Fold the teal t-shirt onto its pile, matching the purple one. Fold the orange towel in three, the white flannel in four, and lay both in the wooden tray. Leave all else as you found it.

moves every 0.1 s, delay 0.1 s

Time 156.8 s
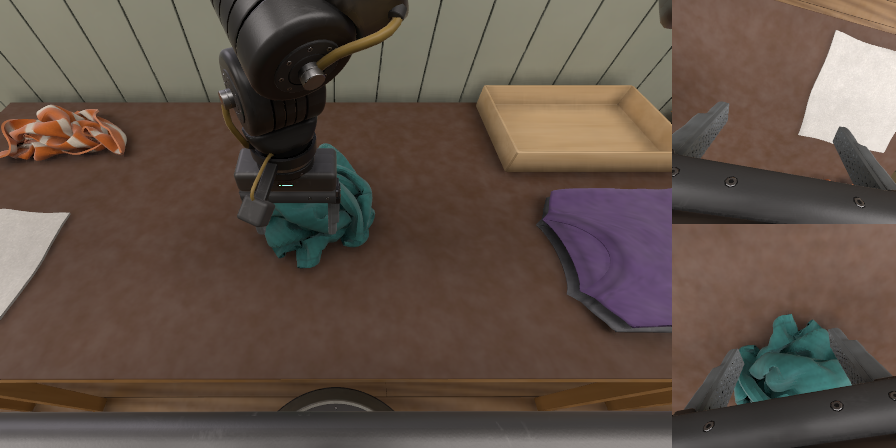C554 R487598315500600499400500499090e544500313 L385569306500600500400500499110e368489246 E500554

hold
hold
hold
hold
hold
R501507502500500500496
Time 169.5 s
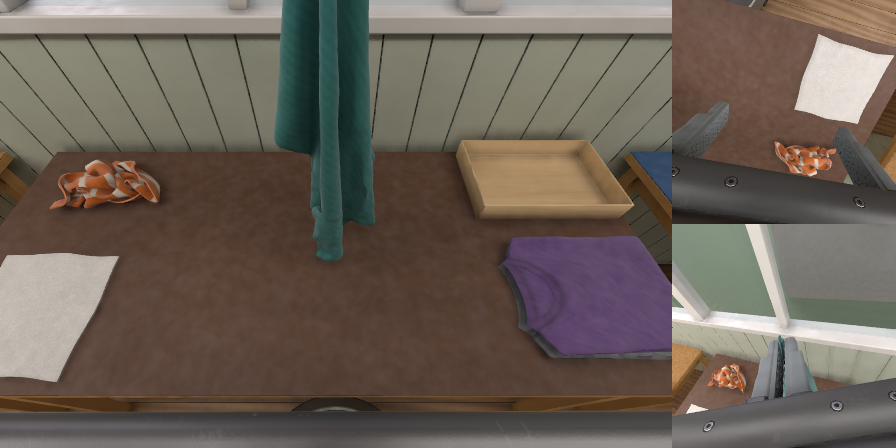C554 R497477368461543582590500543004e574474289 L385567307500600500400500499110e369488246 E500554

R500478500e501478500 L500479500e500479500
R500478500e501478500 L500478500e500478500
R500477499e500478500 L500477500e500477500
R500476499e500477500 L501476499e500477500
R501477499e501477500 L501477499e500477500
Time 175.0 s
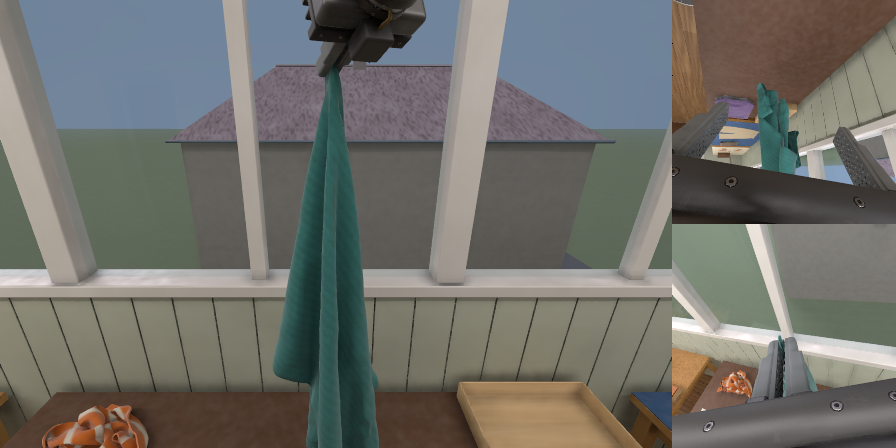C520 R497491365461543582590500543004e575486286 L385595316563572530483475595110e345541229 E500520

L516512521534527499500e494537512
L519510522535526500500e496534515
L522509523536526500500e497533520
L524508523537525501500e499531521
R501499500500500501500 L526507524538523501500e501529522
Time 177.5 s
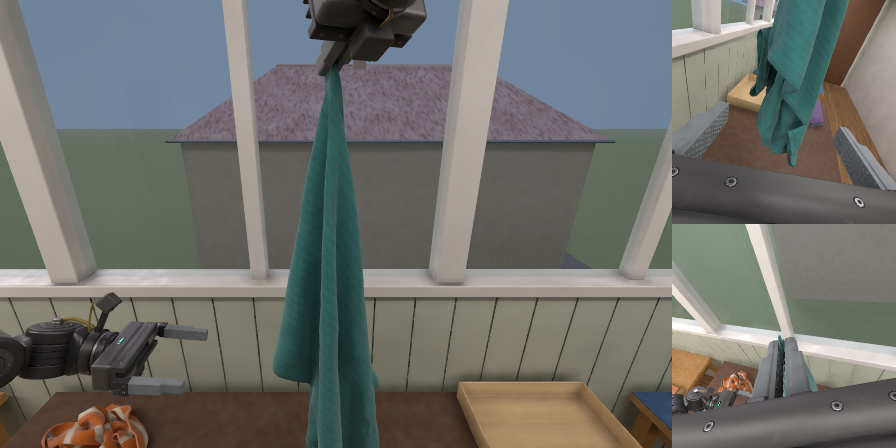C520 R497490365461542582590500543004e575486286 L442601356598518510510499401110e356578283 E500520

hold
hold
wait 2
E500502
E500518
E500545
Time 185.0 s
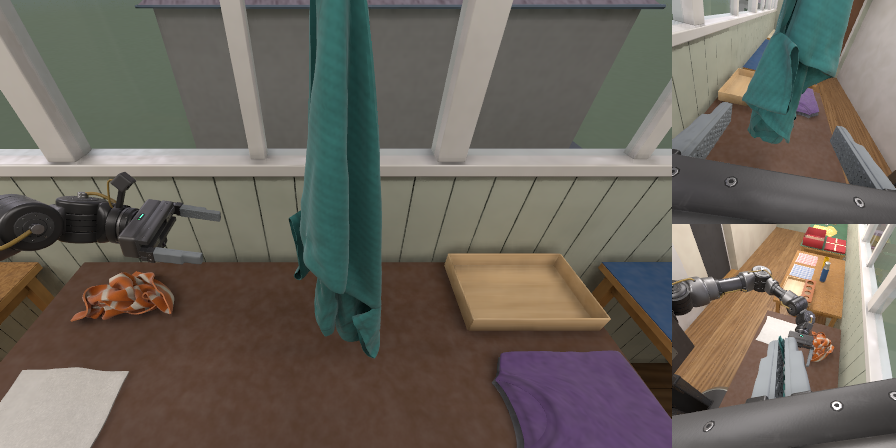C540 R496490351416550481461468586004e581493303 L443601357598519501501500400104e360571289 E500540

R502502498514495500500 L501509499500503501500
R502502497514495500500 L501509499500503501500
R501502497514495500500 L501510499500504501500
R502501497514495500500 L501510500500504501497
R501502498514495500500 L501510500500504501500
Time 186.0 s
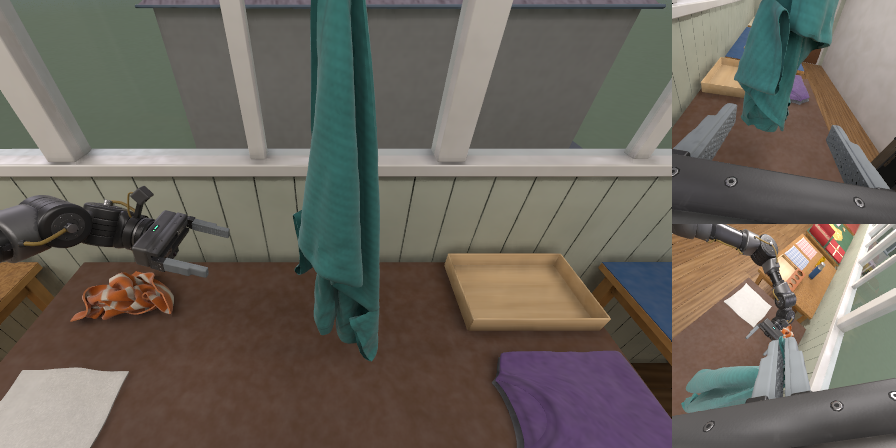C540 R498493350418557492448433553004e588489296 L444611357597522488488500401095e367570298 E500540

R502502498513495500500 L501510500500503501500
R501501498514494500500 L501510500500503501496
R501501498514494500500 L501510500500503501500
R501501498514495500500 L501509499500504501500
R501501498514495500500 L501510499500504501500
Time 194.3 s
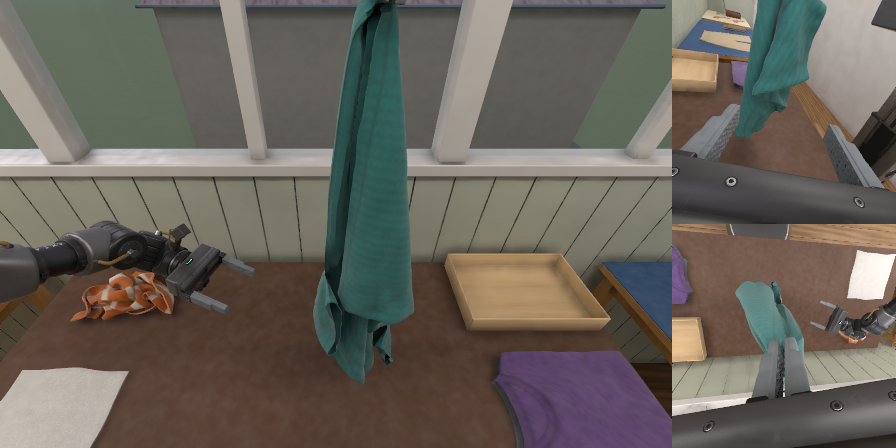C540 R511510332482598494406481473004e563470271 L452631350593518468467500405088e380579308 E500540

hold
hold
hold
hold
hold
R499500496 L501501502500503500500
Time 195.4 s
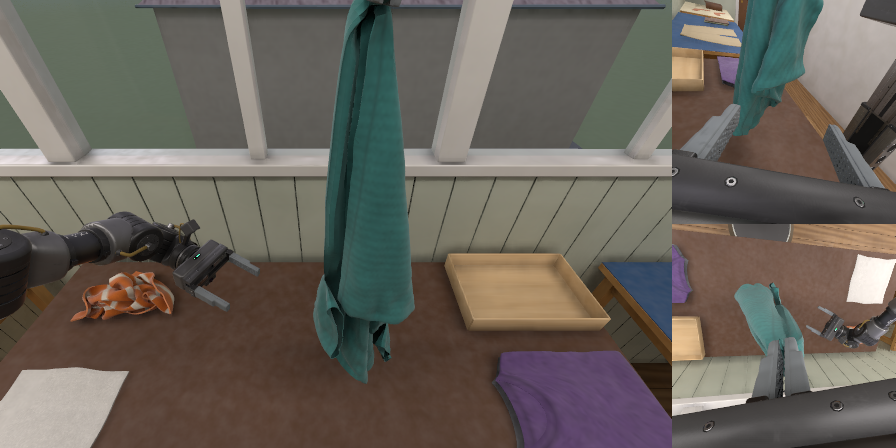C540 R509510328483598494407482469004e562469268 L454633353587521455454501411088e394576317 E500540

R490499488500495499500 L509505498502513503500
R489499488500495499500 L510505496502513503487
R489499489501496500500 L511507494502513503500
R488500490501496500500 L514507493502513503494
R489500492500496499500 L515507492502512503500
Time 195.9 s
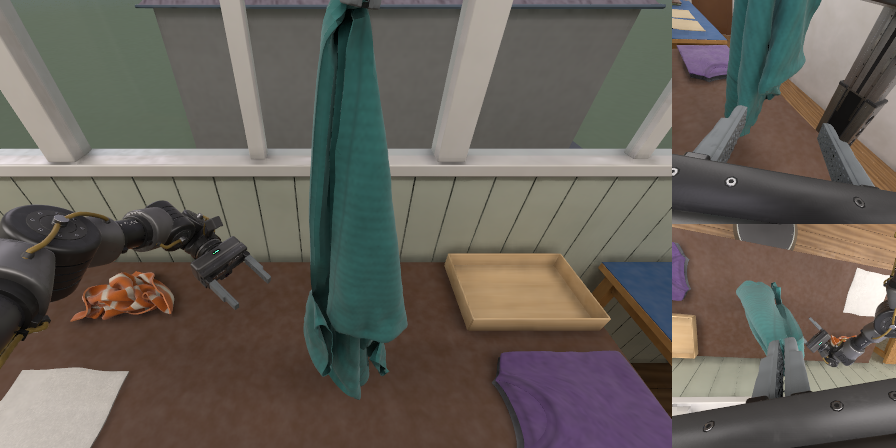C540 R504510322485599494409483462004e561469266 L459636351573527438435500424069e410576324 E500540

R490500494500496499500 L514506492502510502497
R492499496 L511505492502508502500
R494499497501498500500 L507503494501506501500
R496499497
hold
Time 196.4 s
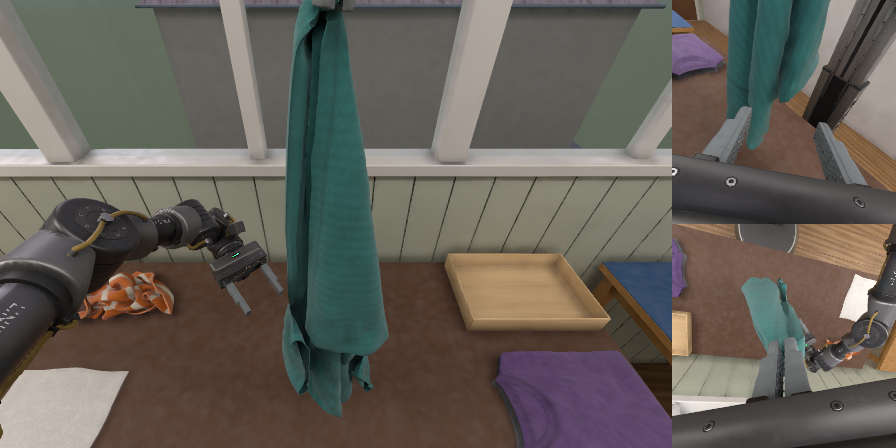C540 R499510319486599493411484457004e558469266 L464639348562531428424500435066e417576325 E500540

hold
L501500500
hold
hold
hold
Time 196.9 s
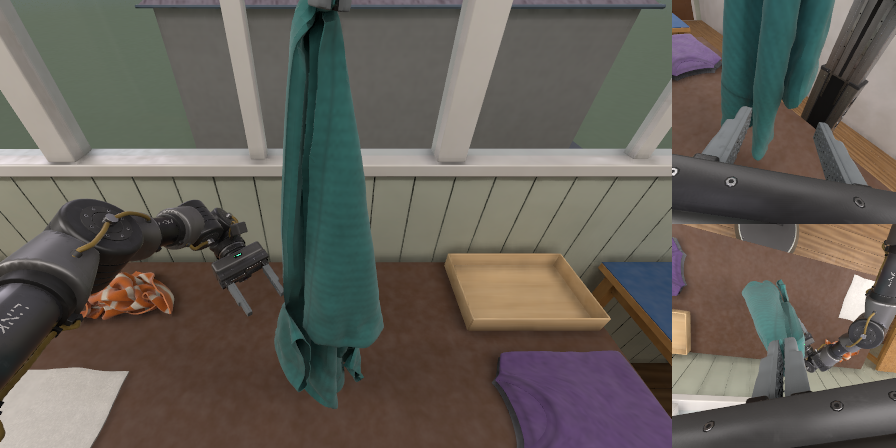C540 R499510319486599493411484457004e558469266 L465639348562531428424500435066e418576325 E500540

hold
hold
hold
hold
hold
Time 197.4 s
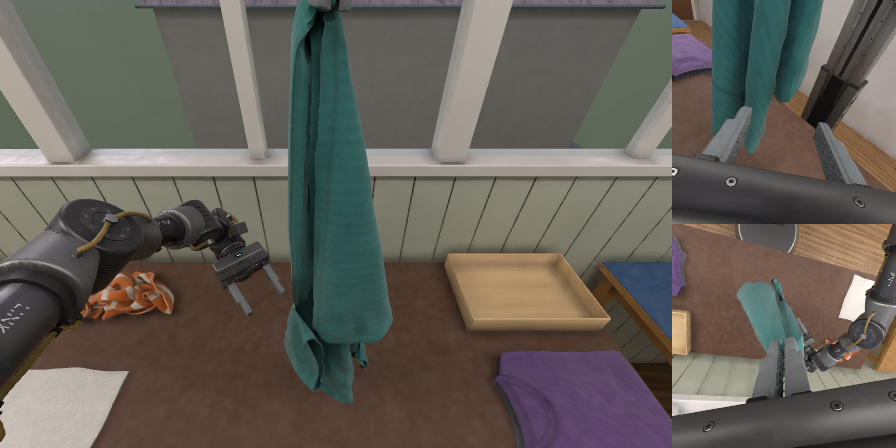C540 R499510319486599493411484457004e558469266 L465639348562531428424500435066e418576325 E500540

hold
hold
hold
hold
hold
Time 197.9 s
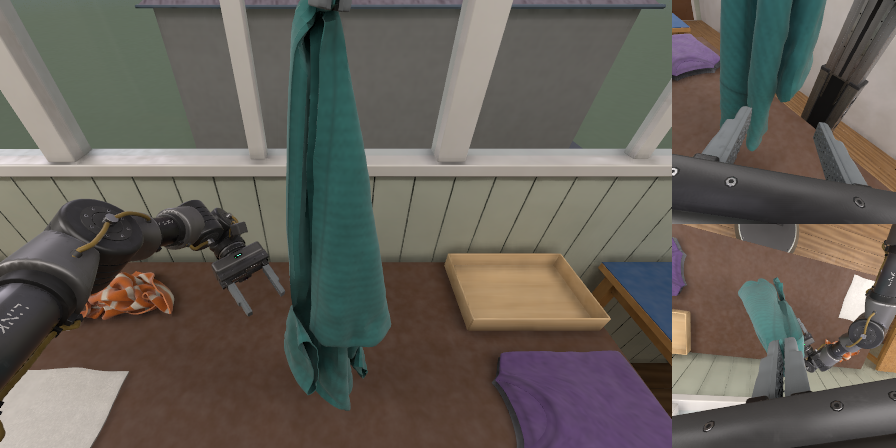C540 R499510319486599493411484457004e558469266 L465639348562531428424500435066e417576325 E500540

hold
hold
hold
hold
hold
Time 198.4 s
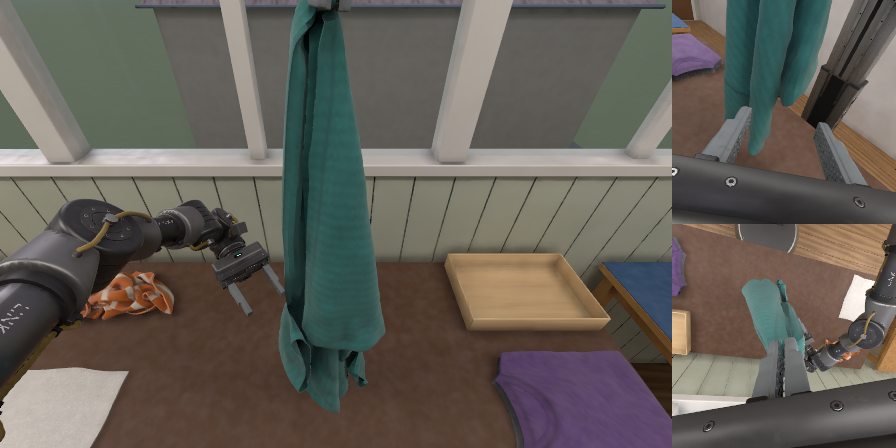C540 R499510319486599493411484457004e558469266 L465639348562531428424500435066e417576325 E500540

hold
hold
hold
hold
hold
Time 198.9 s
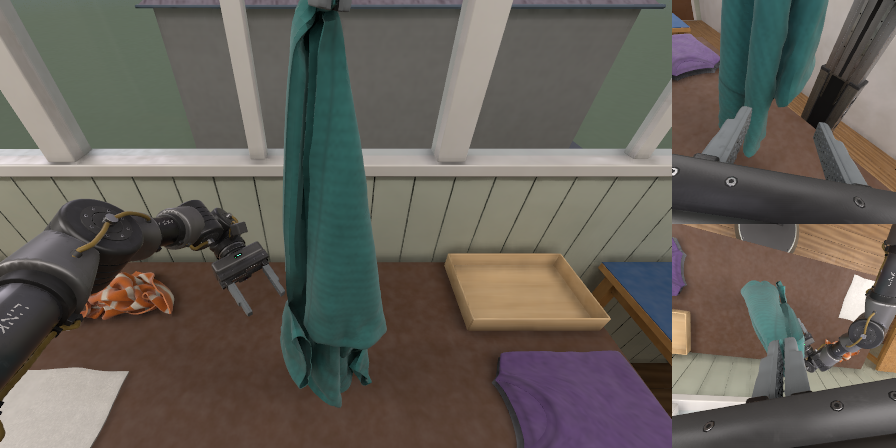C540 R499510319486599493411484457004e558469266 L465639348562531428424500435066e417576325 E500540

hold
hold
hold
hold
hold
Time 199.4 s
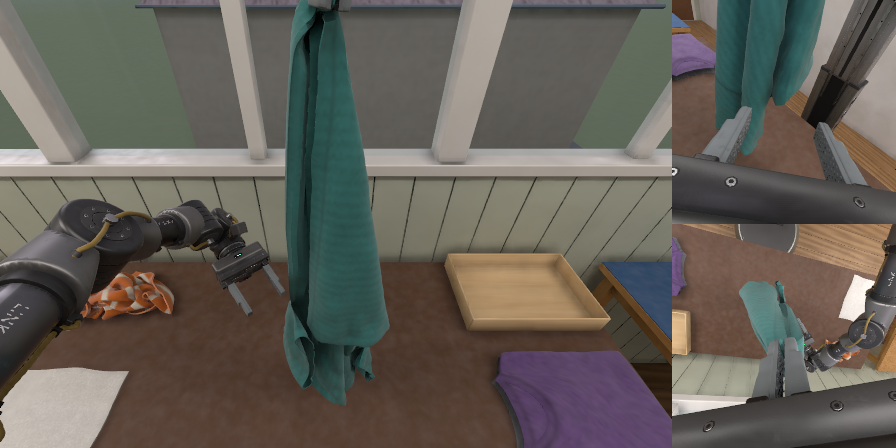C540 R499510319486599493411484457004e558469266 L465639348562531428424500435066e417576325 E500540

hold
hold
hold
hold
hold
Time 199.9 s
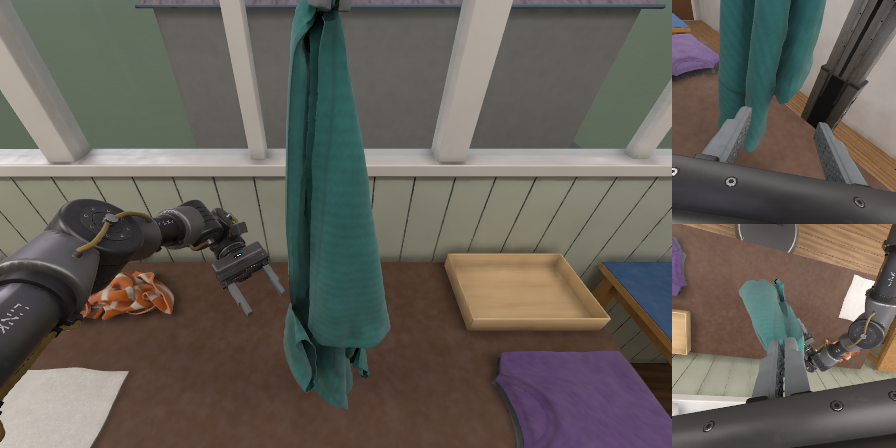C540 R499510319486599493411484457004e558469266 L465639348562531428424500435066e417576325 E500540

hold
hold
hold
hold
hold
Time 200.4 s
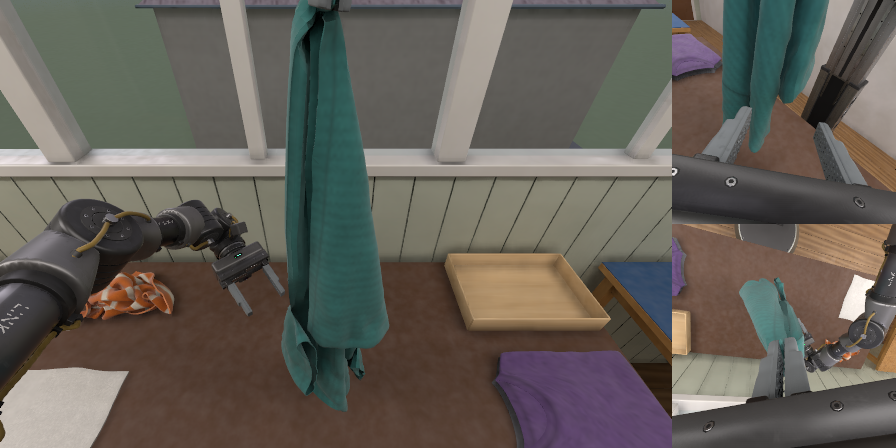C540 R499510319486599493411484457004e558469266 L465639348562531428424500435066e417576325 E500540

hold
hold
hold
hold
hold
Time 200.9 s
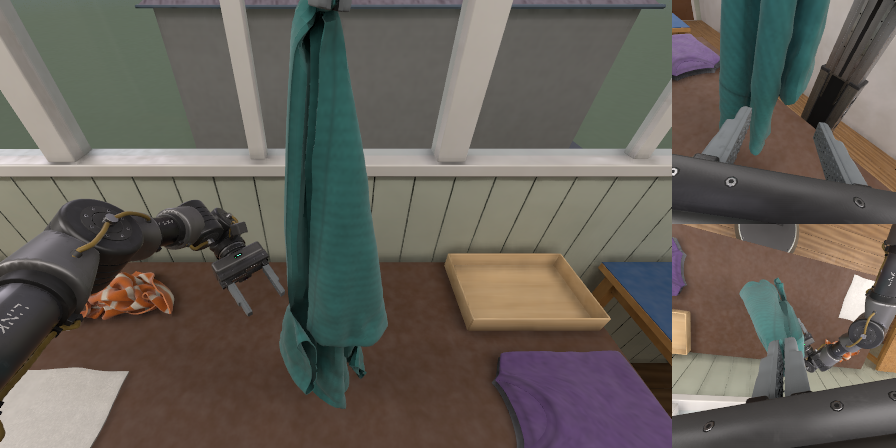C540 R499510319486599493411484457004e558469266 L465639348562531428424500435066e417576325 E500540

hold
hold
hold
L502500496500500500496
L505500491500501500490
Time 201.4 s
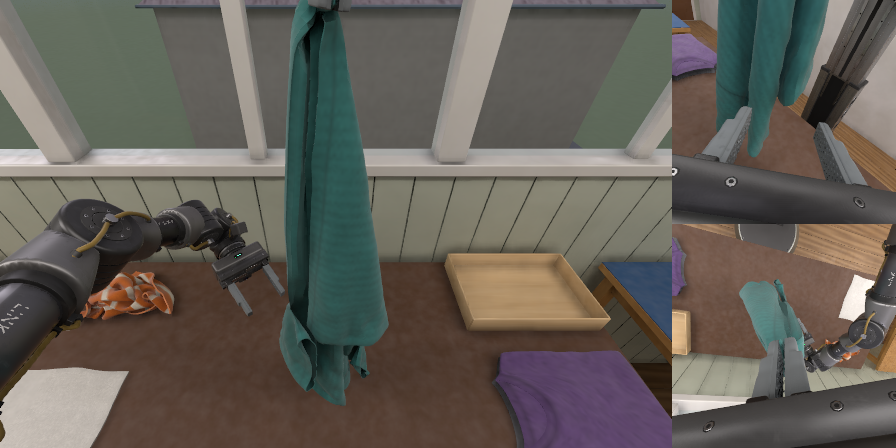C540 R499510319486599493411484457004e558469266 L465639348562531428424500435066e417576325 E500540

L508500486
L510500483500501500489
L511500482500502500500
L511500483500502500497
L512501483
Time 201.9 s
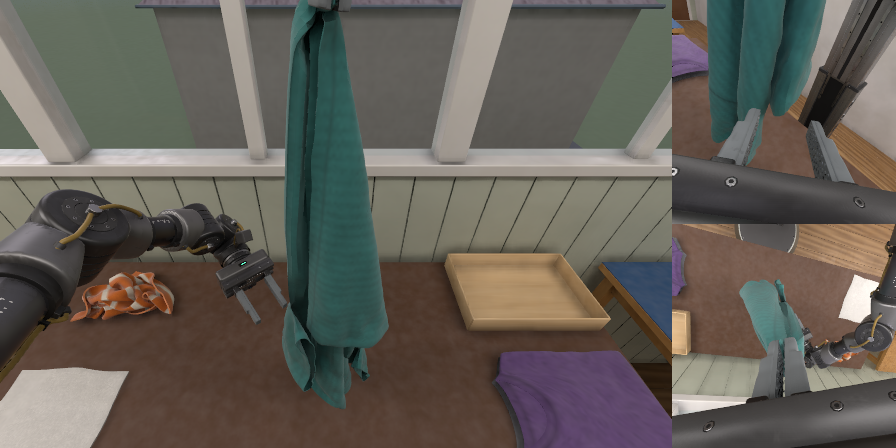C540 R499510319486599493411484457004e558469266 L469639340560531426423500437046e414572326 E500540

L512502483
L512503483
L512505484
L511505486
L510506488
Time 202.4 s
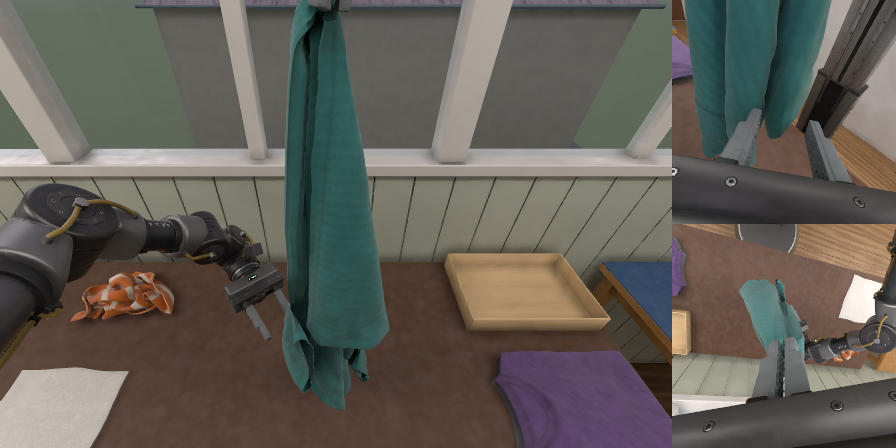C540 R499510319486599493411484457004e558469266 L476641332560531426422500437046e412571325 E500540

L507505491
L505504493
hold
L501500498
hold
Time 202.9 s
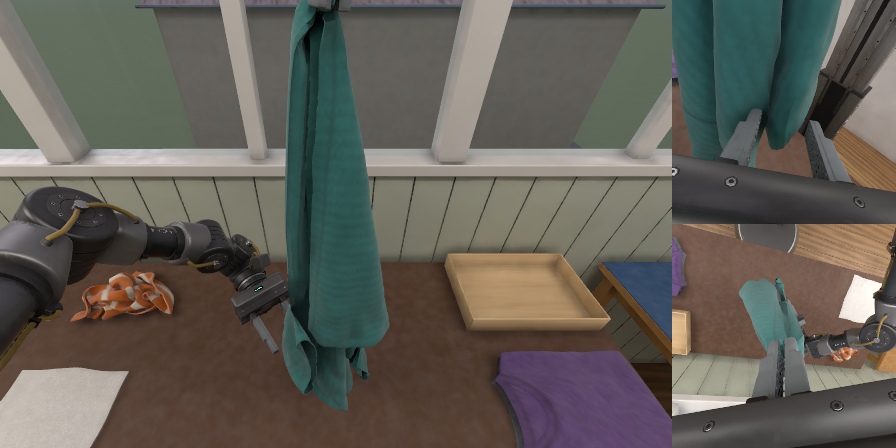C540 R499510319486599493411484457004e558469266 L478643328560531426422500437046e412571325 E500540

hold
hold
hold
hold
L503503496
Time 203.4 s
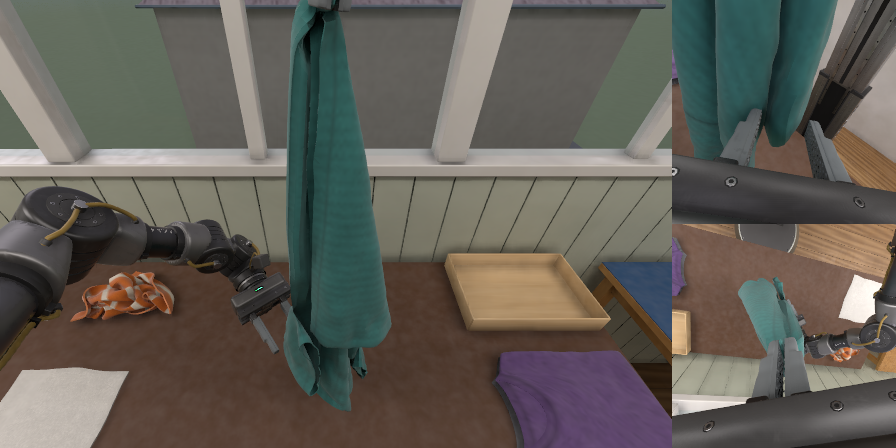C540 R499510319486599493411484457004e558469266 L478642328560531426422500437046e412571325 E500540

L506506492
L508507490
L507507490
L507507490
L507507491
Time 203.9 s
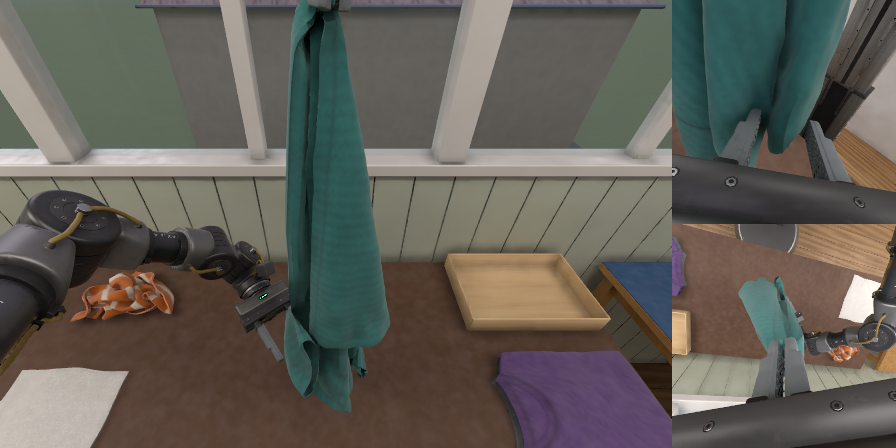C540 R499510319486599493411484457004e558469266 L481645324560531426422500437046e412573325 E500540

L504504494
hold
L500500499
hold
hold
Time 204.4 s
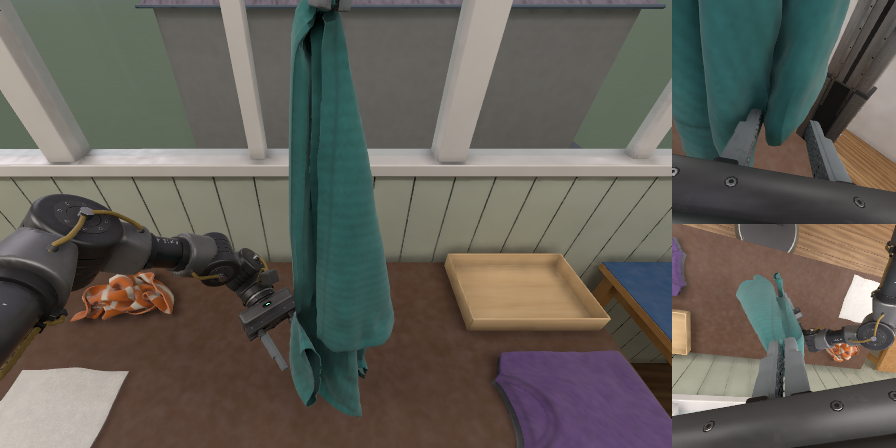C540 R499510319486599493411484457004e558469266 L483647322560531426422500437046e412574325 E500540

L500500500
hold
L498499501
L495498503
L492497504
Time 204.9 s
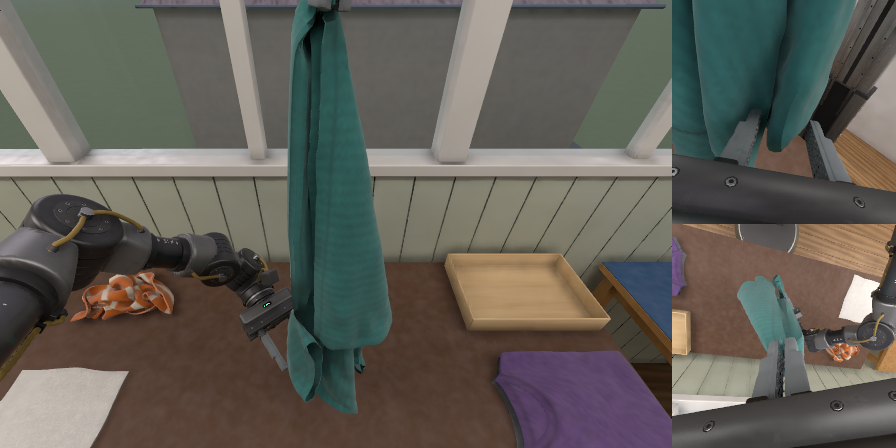C540 R499510319486599493411484457004e558469266 L482647323560531426422500437046e412574325 E500540

L490497504
L490498502
L492500498
L494502494500501500500
L496503493
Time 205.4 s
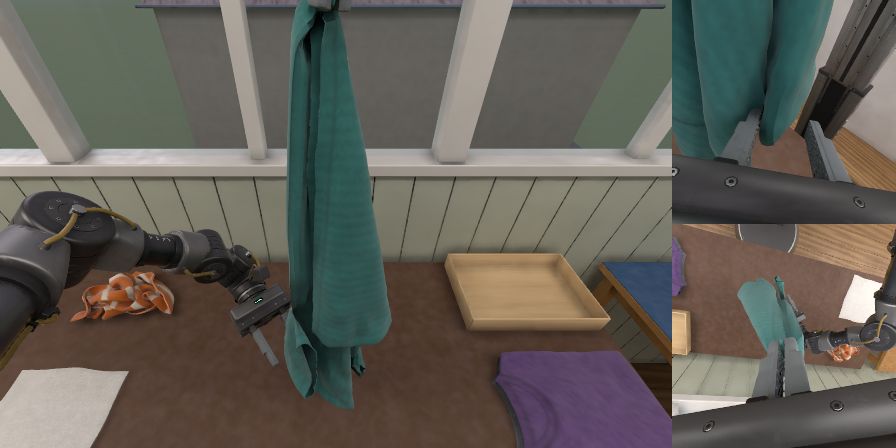C540 R499510319486599493411484457004e558469266 L478646323560531426422500437046e410572324 E500540

L498502495
L499501498
hold
hold
hold
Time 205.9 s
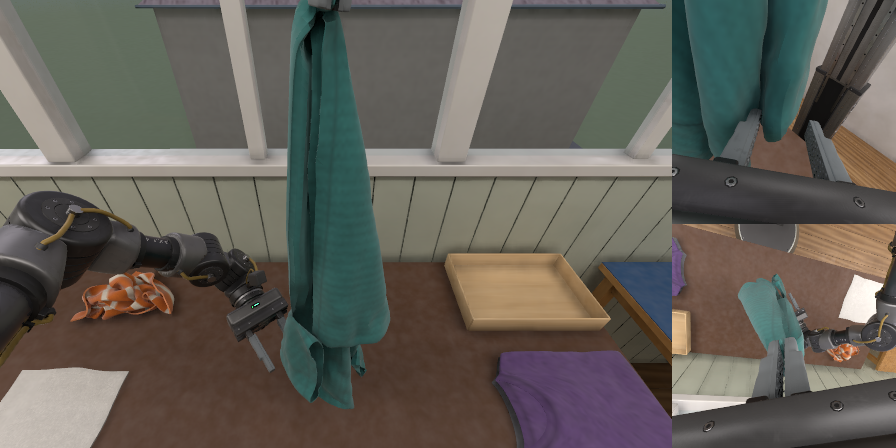C540 R499510319486599493411484457004e558469266 L477647322559531426422500438046e409572324 E500540

hold
L503502495
L505503491
L506504488
L506503489
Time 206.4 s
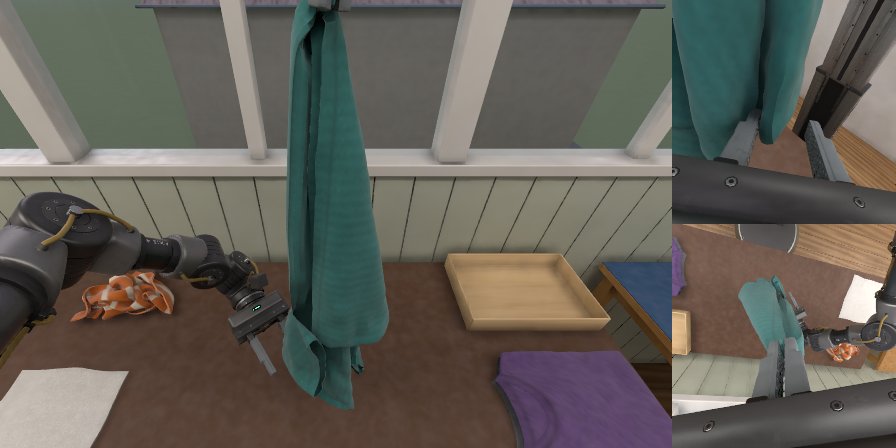C540 R499510319486599493411484457004e558469266 L478648319559531426422500438046e409573324 E500540

L504502493
hold
hold
L500500500500500500460
L500500500500500500460
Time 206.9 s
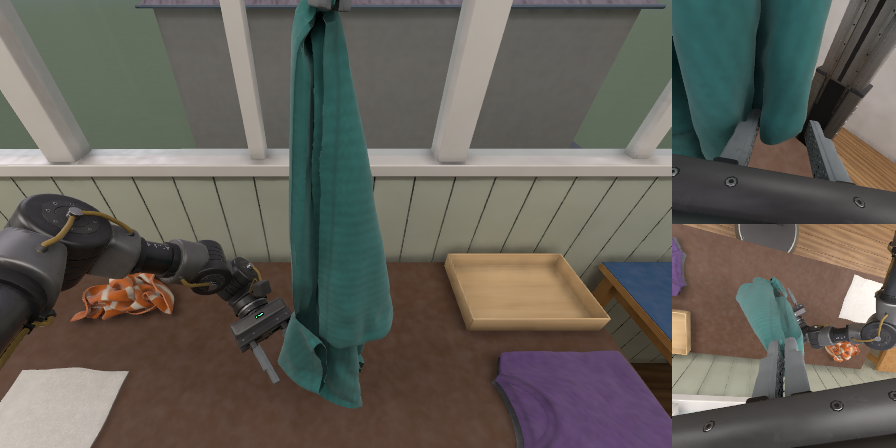C540 R499510319486599493411484457004e558469266 L480649317559531426422500438046e409573324 E500540

L500500500500500500460
L500500499500500500460
hold
hold
hold
